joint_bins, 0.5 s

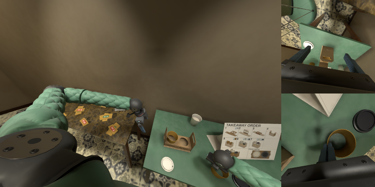R joints 45 60 -87 120 -147 77 90, 561 -326 59, 24 -20 -95, -34 -93 12, 3. L joints 55 65 -81 133 65 -63 -7, 523 205 234, 9 -32 -94, 96 27 0, 110. Torso joints 924. Base. Camera 138 40 875, 69 36 -63, 47 -89 0

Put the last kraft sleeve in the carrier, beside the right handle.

133 126 128 152 131 152 142 0 128 128 128 128 128 128 128 254 128 128 128 128
